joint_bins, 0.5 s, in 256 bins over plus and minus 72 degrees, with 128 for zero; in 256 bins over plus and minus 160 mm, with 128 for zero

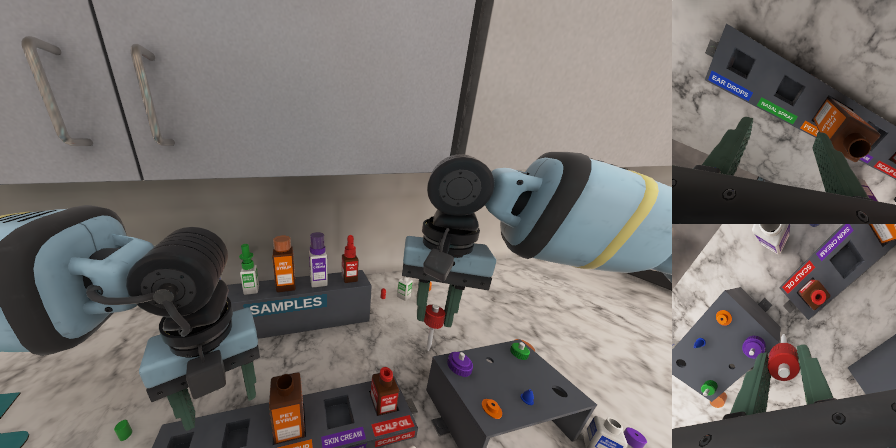R joints 134 34 -87 98 107 -102 -96, 485 -157 215, 0 -1 -100, 32 95 -1, 28. L joints 140 41 -101 121 -72 85 -74, 402 156 142, 1 0 -100, 47 -88 0, 64. Torso joints 423. Base. Camera 198 0 472, 94 0 -34, 0 -100 0

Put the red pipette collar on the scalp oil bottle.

123 115 130 127 125 131 92 57 129 128 128 128 128 128 128 148 127 128 128 128
